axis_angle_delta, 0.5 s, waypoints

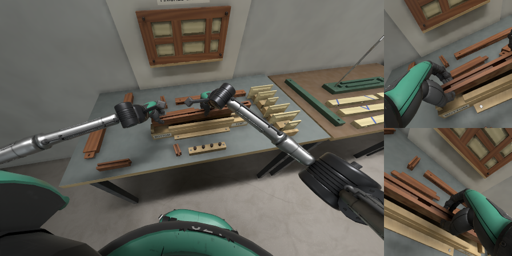R 572 35 892, 13 4 -99, 94 33 14, 20, tips 15 28 124, 24 64 125, 6 64 125, -10 43 56, -22 41 51. L 501 229 883, 23 -24 -94, -93 -34 -14, 21, tips 15 -29 124, 24 -65 125, 6 -65 125, -10 -42 56, -22 -41 51. Base. Head 10 46. Camera 121 14 1318, 62 12 -78, 17 -99 -2

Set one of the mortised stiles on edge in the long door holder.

right position: 0.0 0.0 -1.0; rotation: 0.53 -0.17 -0.83 0.2; gripper: 0.6; thumb: 0.4 2.7 -1.0; index: -0.2 -1.4 -0.5; middle: -0.1 -1.3 -0.5; ring: 0.0 0.0 0.0; little: 0.1 -0.1 0.1
left position: -0.1 0.0 -1.1; rotation: -0.24 -0.92 0.31 0.1; gripper: 0.6; thumb: 0.1 -1.6 -0.4; index: -0.1 0.8 -0.2; middle: -0.1 0.8 -0.3; ring: 0.0 0.0 0.0; little: 0.0 0.0 0.0
